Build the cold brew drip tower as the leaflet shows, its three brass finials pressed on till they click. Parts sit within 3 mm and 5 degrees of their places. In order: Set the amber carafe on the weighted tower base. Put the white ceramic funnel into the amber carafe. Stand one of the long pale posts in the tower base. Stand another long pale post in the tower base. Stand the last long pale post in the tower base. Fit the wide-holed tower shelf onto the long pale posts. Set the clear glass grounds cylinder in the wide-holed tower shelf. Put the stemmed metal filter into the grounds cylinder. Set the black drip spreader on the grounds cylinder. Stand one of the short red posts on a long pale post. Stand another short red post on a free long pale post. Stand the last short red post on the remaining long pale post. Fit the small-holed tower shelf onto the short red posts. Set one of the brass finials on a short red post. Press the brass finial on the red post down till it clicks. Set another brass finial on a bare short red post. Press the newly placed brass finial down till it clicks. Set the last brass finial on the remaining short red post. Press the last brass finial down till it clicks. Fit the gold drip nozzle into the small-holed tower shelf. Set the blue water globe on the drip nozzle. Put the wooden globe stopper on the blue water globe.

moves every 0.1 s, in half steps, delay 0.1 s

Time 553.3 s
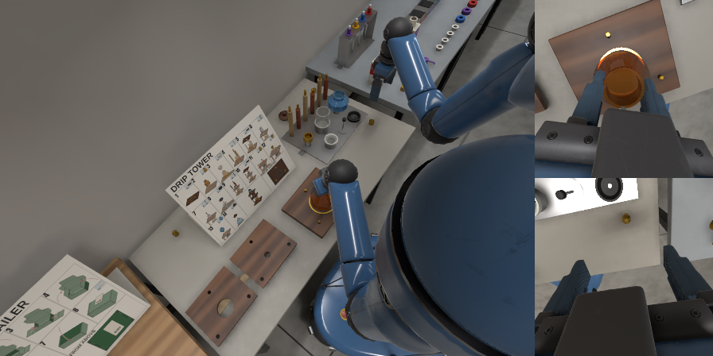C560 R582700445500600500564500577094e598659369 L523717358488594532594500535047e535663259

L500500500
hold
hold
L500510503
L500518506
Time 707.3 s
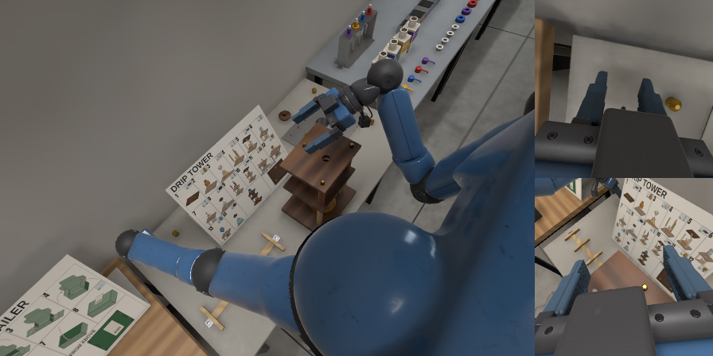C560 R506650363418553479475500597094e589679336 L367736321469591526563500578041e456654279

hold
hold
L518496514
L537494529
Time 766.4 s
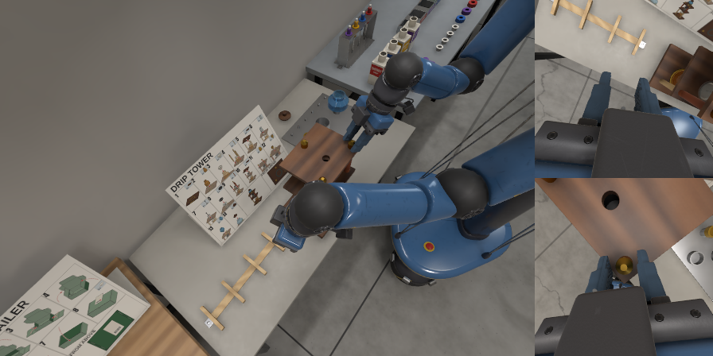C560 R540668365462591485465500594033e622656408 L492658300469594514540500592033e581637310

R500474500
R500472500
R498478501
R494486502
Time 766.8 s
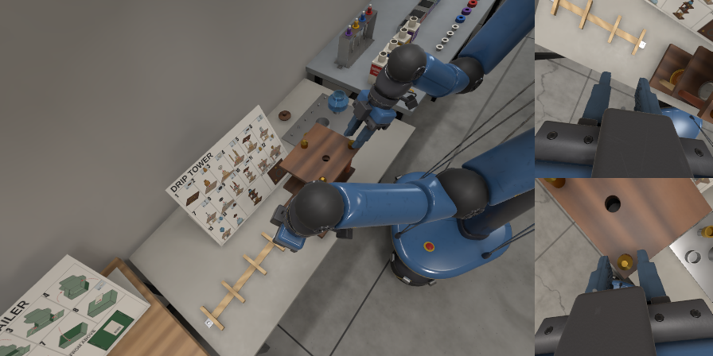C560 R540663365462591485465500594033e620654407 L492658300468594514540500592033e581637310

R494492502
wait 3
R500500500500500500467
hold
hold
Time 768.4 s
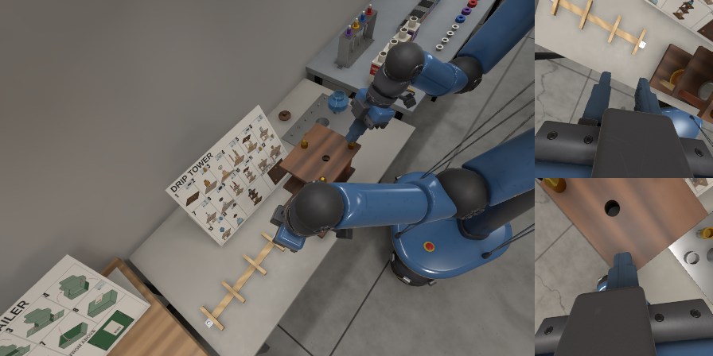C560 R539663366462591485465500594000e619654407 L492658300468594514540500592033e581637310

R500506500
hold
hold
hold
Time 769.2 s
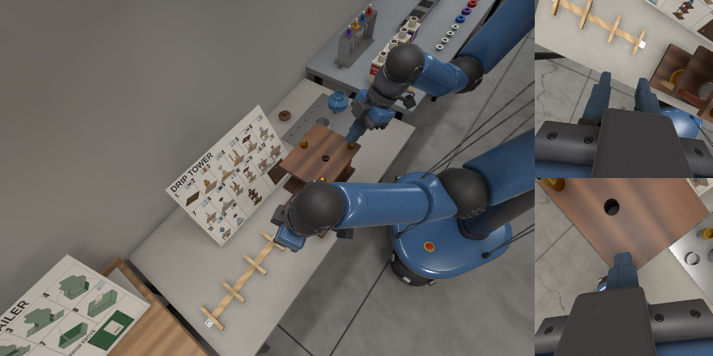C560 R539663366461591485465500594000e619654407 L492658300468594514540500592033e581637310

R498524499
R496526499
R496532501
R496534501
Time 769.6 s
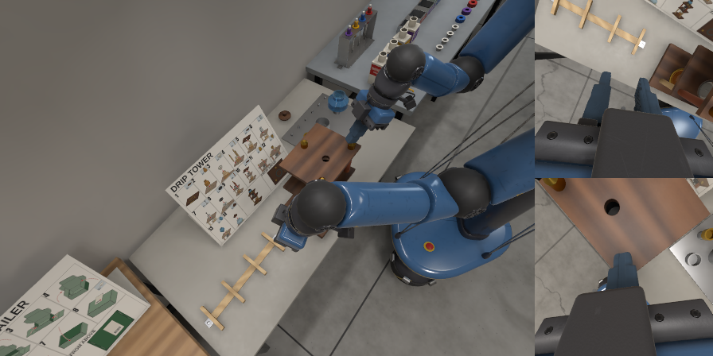C560 R539663365460591485465500594000e620654408 L493657300468594514540500592033e581637310

hold
hold
R498528501
R498520501
R498512501
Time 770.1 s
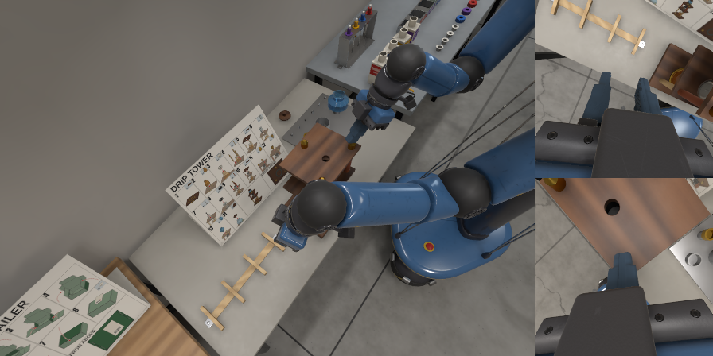C560 R540663365461591485465501594000e620654408 L493658300468594514540500592033e581637310

R501504502
hold
R500502500
hold
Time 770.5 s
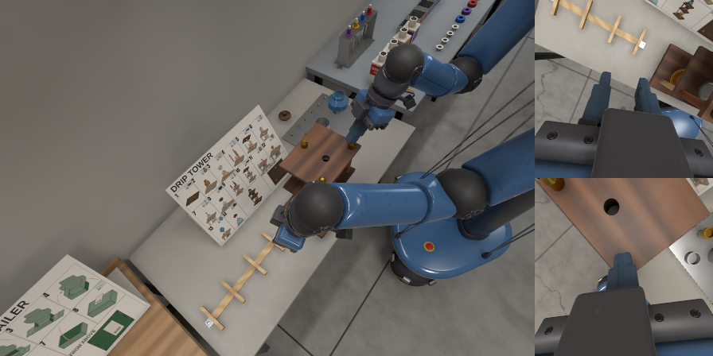C560 R539663366462591485465500594000e619654407 L492658300468594514540500592033e581637310

hold
R500496500500500500533
R500490500
hold
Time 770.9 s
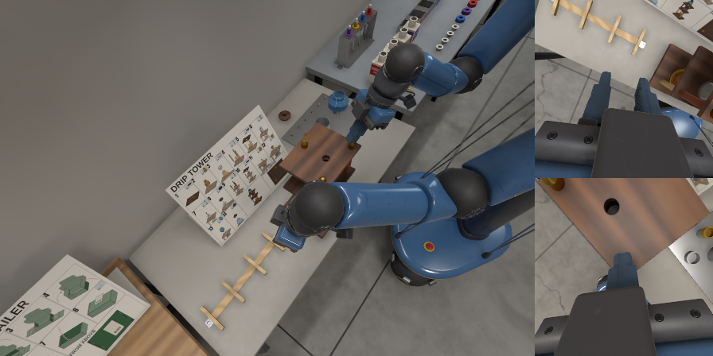C560 R540662366462591485465500594000e619654407 L492658300468594514540500592033e581637310

hold
R504500499
R508504498
R506514500
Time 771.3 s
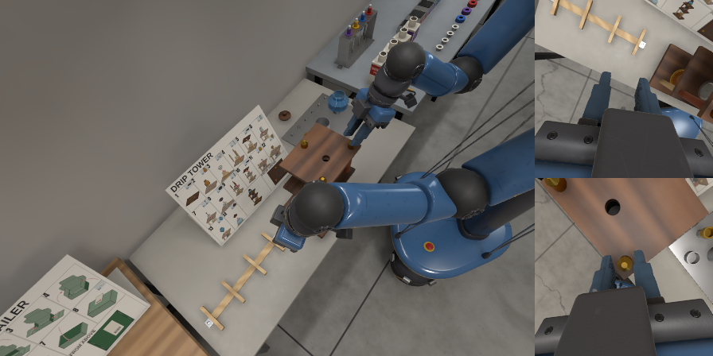C560 R540662365462591485465500594033e619654407 L492658300468594514540500592033e581637310

R502522501
R500526500
R500522500
R502512499
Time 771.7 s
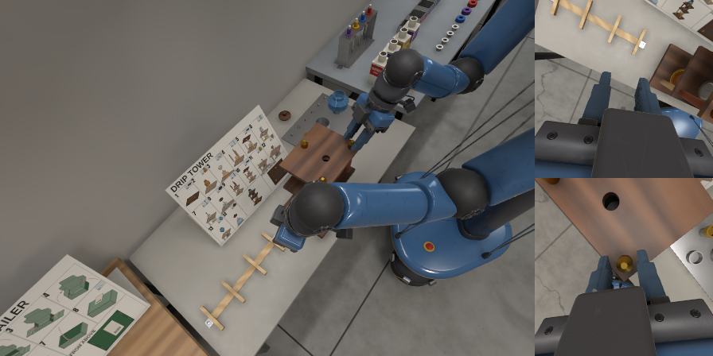C560 R540667365462591485465500594033e621655408 L492658300468594514540500592033e581637310

hold
hold
R500500500
R500500500500500500467
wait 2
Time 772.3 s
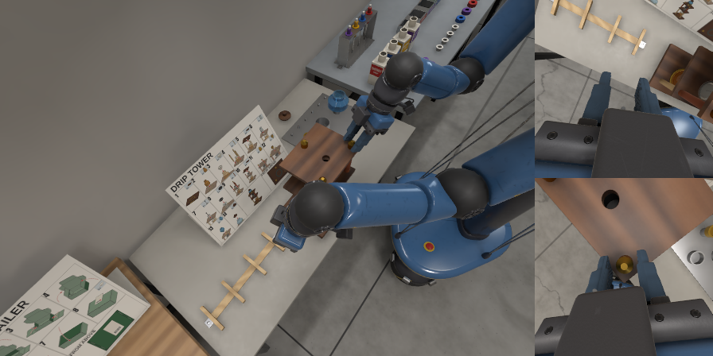C560 R540668365462591485465500594033e622656408 L492658300468594514540500592033e581637310

hold
hold
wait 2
R500494500
R500490500
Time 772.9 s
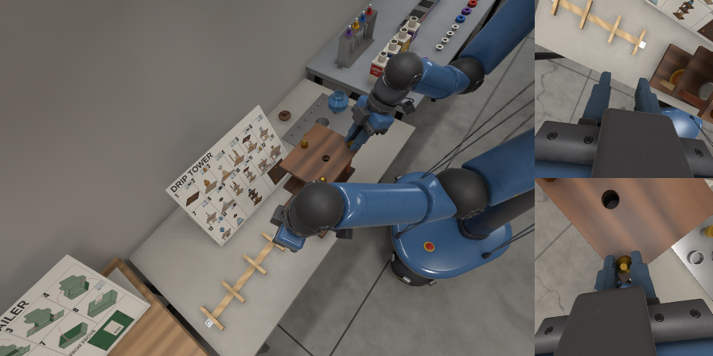C560 R540668365462591485465500594020e622656408 L492658300468594514540500592033e581637310

hold
hold
hold
R502502501
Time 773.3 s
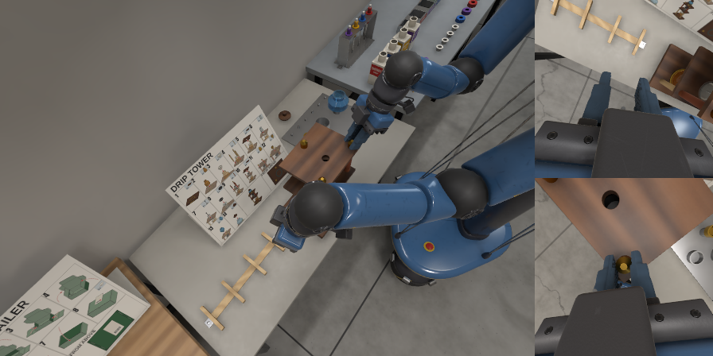C560 R540667365462591486465500594020e621655408 L492658300469594514540500592033e581637310

R502506501
hold
R500502500
hold
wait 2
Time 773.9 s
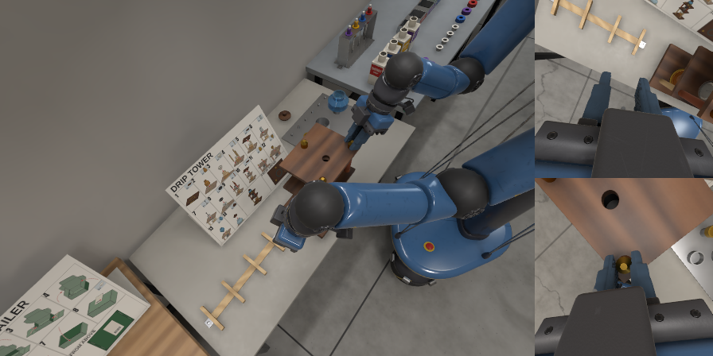C560 R540668365462591485465500594020e622656408 L492658300468594514540500592033e581637310

hold
R500500500500500500514
hold
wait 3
R502500501
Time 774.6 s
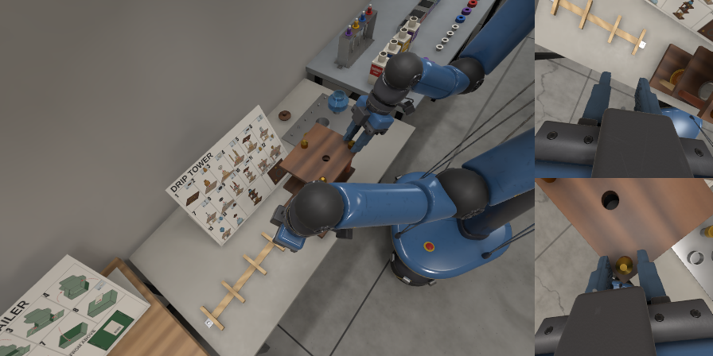C560 R540668365462591485465500594034e622656408 L492658300468594514540500592033e581637310

hold
hold
hold
R500480500500500500520
R500460500
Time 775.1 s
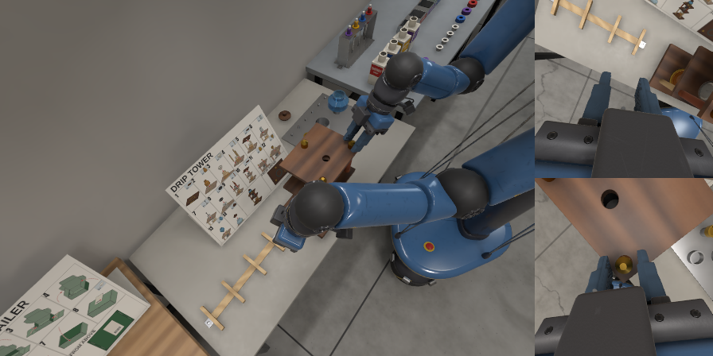C560 R541668365462591485465500594034e622656409 L492658300468594514540500592033e581637310

R502454506
R505460517
R507480544500502500500
R508506569499504498500
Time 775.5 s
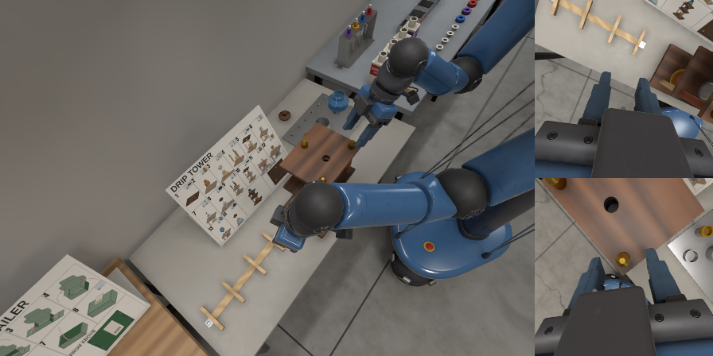C560 R541659367462591485465500594054e619654407 L492658300468594514540500592033e581637310

R504532582499506498500
R497546587501506498500
R492554584501508498500
R484558580502508499500
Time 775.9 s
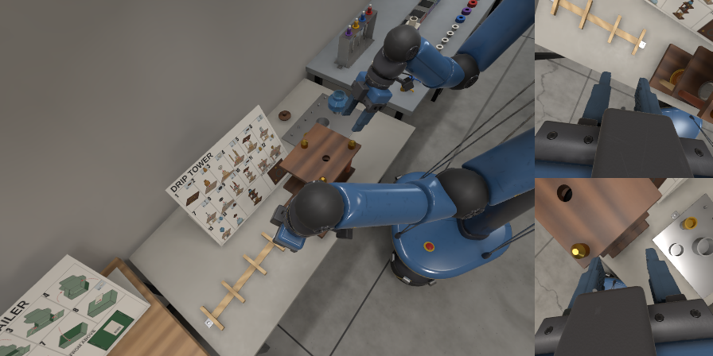C560 R542665384463592487468501595054e623659416 L492658300468594514540500592033e581637310

R479562575501508498500
R473566571501508498500
R468568566501510498500
R463570563501510498500
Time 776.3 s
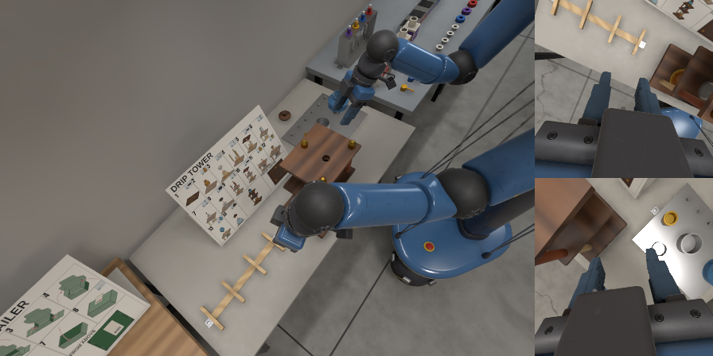C560 R537678401463592489474501597054e627662425 L492658300468594514540500592033e581637310

R460570560502510499500
R458572554502508499500
R456574549500508500500
R455576543500508500500
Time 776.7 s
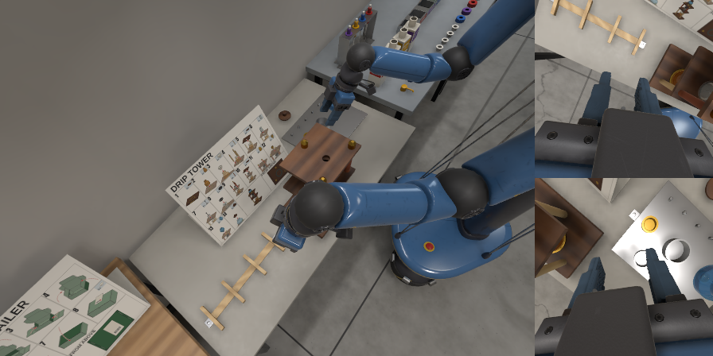C560 R528695414465593493481500598054e625662429 L492658300468594514540500592033e581637310

R456580534502508499500
R457582530502508499500
R463584522500506500500
R473584514500504500500
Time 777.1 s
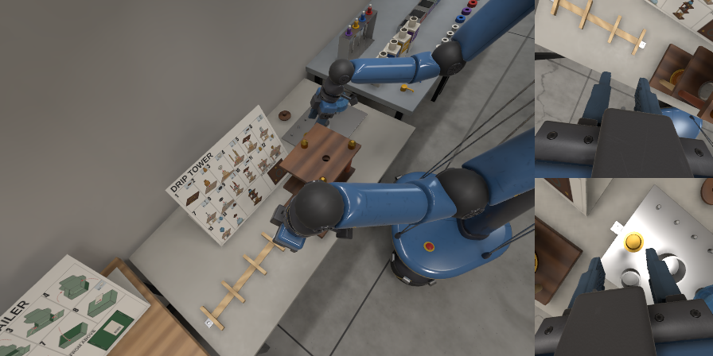C560 R518713423465594495487500599054e619658431 L492658300468594514540500592033e581637310

R485574507500504500500
R494560502
R499546498
R501536498
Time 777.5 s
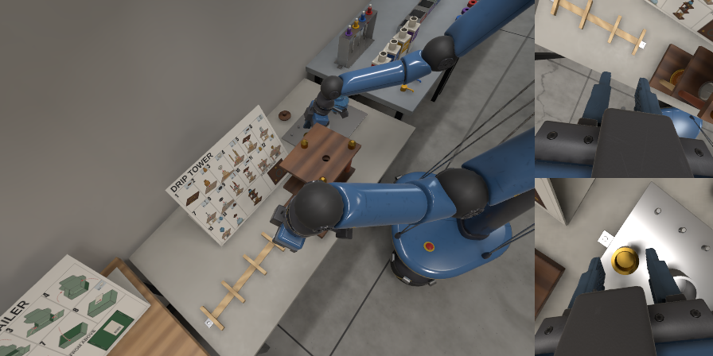C560 R515730425466594496490501599054e612654432 L492658300468594514540500592033e581637310

R499520498
hold
R500498500
hold
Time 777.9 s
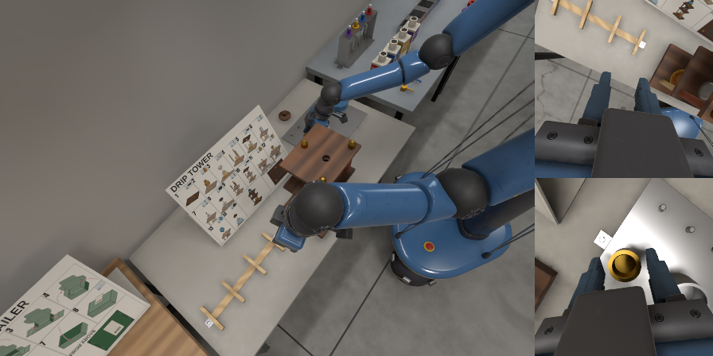C560 R515735425465594496490500599054e610652431 L492658300468594514540500592033e581637310

R500498500500500500477
hold
hold
hold
hold
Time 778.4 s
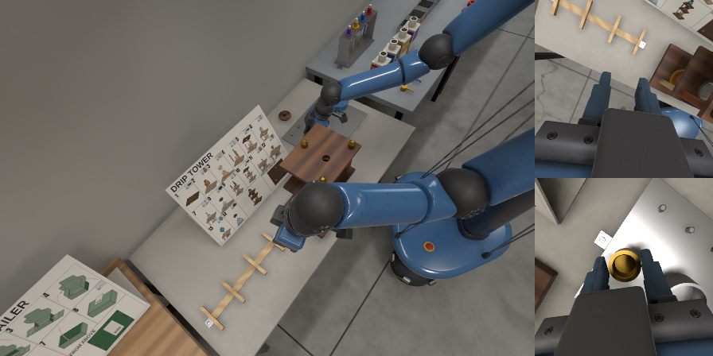C560 R515735425466594496490500599037e610652431 L492658300468594514540500592033e581637310

hold
R502496499
R500484500
R500468500
R502456499
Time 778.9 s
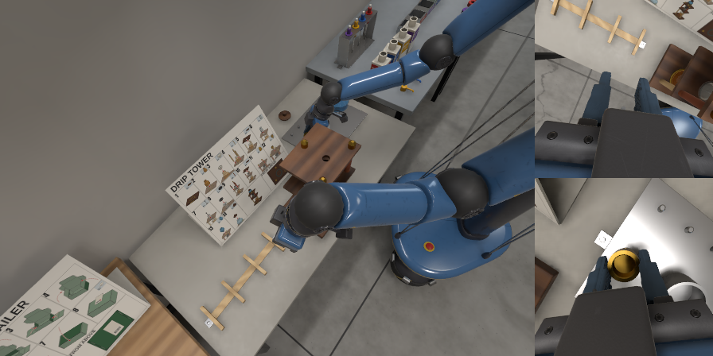C560 R514733425466594496490500599037e611653432 L492658300469594514540500592033e581637310

R502450499
R500438500
R499426498
R501412496
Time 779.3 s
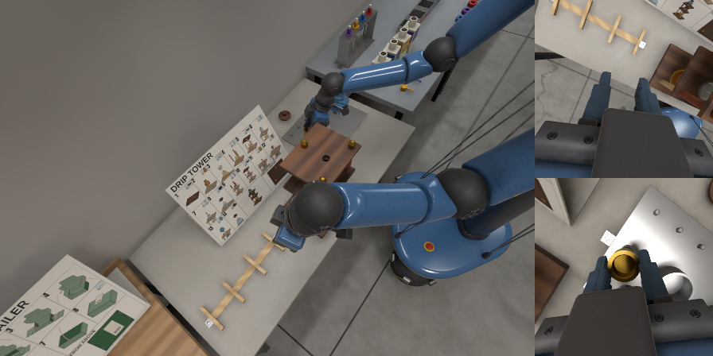C560 R515722425465594496490500599037e614655432 L492658300468594514540500592033e581637310

R502404491
R502400487
R502398480
R503400474
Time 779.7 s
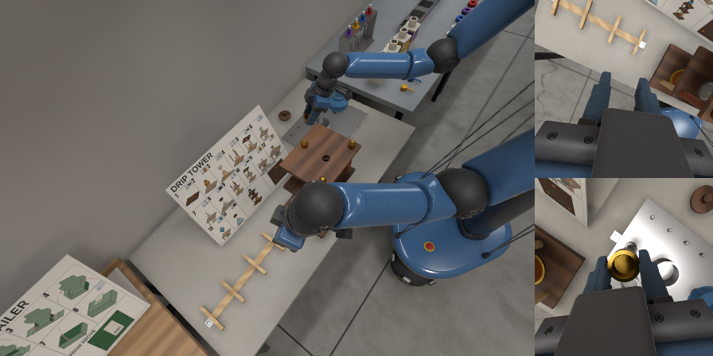C560 R515702423465594496490500599037e615656431 L492658300469594514540500592033e581637310

R501402468
R503406461
R504410453
R506414444
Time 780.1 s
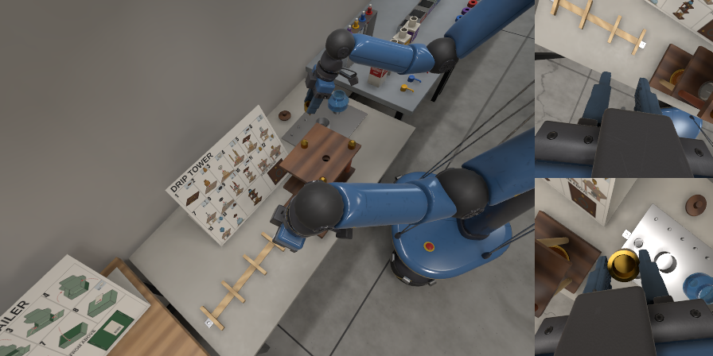C560 R516681416465594496490500599037e611653428 L492658300468594514540500592033e581637310

R506420438
R508428429
R510434422
R510444415
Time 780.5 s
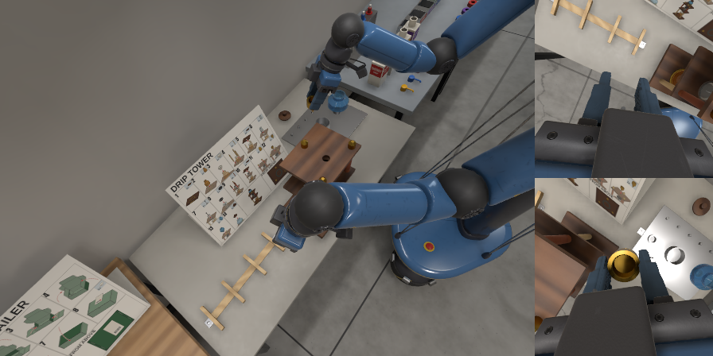C560 R517663402465594496490500599037e605647420 L492658300468594514540500592033e581637310

R511452411
R511462407
R511470405
R512480402
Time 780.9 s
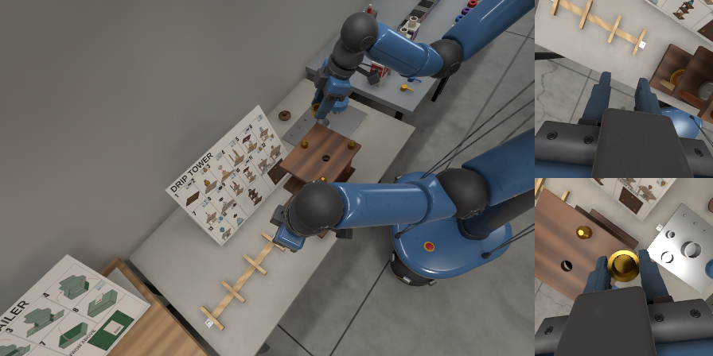C560 R519653383466594496490500600037e602640410 L492658300468594514540500592033e581637310

R511492405
R511510417
R508526437
R506532465
